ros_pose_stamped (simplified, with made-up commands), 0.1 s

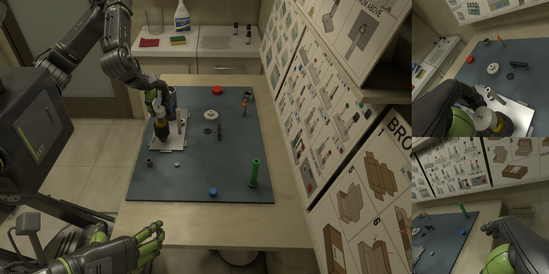R 402 -280 180, -1 82 -57, 100 1 -1, 96, tips 15 -12 123, 21 106 124, 4 106 125, -13 107 122, -28 104 102. L 392 151 159, 1 -3 -100, -55 -83 2, 33, tips 15 -20 124, 23 -69 126, 6 -68 125, -10 -42 56, -22 -41 51. Base. Camera 563 -555 674, -2 74 -67, 100 2 0
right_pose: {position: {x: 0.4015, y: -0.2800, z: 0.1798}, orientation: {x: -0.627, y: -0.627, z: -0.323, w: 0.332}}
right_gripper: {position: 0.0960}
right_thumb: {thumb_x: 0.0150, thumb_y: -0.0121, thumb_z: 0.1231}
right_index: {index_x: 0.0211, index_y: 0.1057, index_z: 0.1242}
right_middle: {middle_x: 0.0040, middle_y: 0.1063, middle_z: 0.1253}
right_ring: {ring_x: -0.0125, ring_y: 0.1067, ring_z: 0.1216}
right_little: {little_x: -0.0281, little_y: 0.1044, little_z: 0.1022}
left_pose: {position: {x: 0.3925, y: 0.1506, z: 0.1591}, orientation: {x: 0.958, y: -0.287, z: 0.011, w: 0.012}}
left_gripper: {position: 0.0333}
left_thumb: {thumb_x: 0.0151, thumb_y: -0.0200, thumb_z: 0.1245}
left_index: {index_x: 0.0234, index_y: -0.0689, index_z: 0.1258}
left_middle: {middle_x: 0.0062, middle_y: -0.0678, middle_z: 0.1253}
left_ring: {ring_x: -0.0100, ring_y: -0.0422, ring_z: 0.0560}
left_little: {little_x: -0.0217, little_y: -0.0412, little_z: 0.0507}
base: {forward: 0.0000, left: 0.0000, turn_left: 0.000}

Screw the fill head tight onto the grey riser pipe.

right_pose: {position: {x: 0.4012, y: -0.2798, z: 0.1799}, orientation: {x: -0.627, y: -0.627, z: -0.323, w: 0.332}}
right_thumb: {thumb_x: 0.0149, thumb_y: -0.0120, thumb_z: 0.1231}
left_pose: {position: {x: 0.3932, y: 0.1509, z: 0.1587}, orientation: {x: 0.871, y: -0.490, z: 0.009, w: 0.015}}
left_gripper: {position: 0.0188}
left_thumb: {thumb_x: 0.0164, thumb_y: -0.0320, thumb_z: 0.1224}
left_index: {index_x: 0.0227, index_y: -0.0629, index_z: 0.1245}
left_middle: {middle_x: 0.0061, middle_y: -0.0617, middle_z: 0.1234}
left_ring: {ring_x: -0.0101, ring_y: -0.0424, ring_z: 0.0559}
left_little: {little_x: -0.0213, little_y: -0.0412, little_z: 0.0506}
base: {forward: 0.0000, left: -0.0001, turn_left: 0.000}
